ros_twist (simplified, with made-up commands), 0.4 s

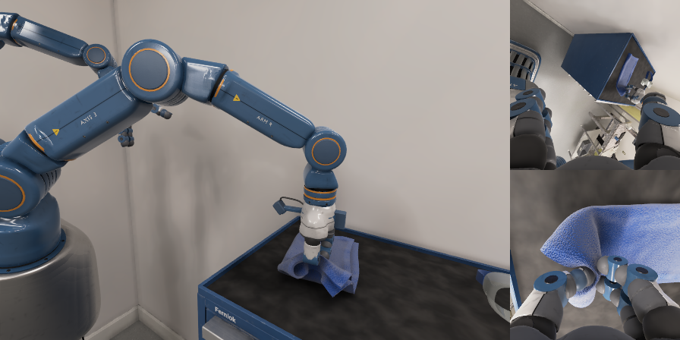R 360 -643 1032, 8 1 -100, 99 15 8, 1, tips 0 -12 111, 15 12 114, -15 12 114. L 339 -117 1261, 23 -53 -82, 50 -66 56, 115, tips 0 72 116, 15 -71 117, -15 -71 117. Camera -103 -807 1305, 81 55 -21, 57 -82 2

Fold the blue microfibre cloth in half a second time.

right_twist: {linear: {x: 0.061, y: 0.014, z: 0.053}, angular: {x: -0.14, y: 0.00, z: 0.03}}
right_gripper: {position: 0.000}
right_thumb: {thumb_x: 0.000, thumb_y: 0.003, thumb_z: -0.001}
right_index: {index_x: 0.000, index_y: 0.000, index_z: 0.000}
right_middle: {middle_x: 0.000, middle_y: 0.000, middle_z: 0.000}
left_twist: {linear: {x: 0.000, y: 0.000, z: 0.000}, angular: {x: 0.00, y: 0.00, z: 0.00}}
left_gripper: {position: 0.115}
left_thumb: {thumb_x: 0.000, thumb_y: 0.000, thumb_z: 0.000}
left_index: {index_x: 0.000, index_y: 0.000, index_z: 0.000}
left_middle: {middle_x: 0.000, middle_y: 0.000, middle_z: 0.000}
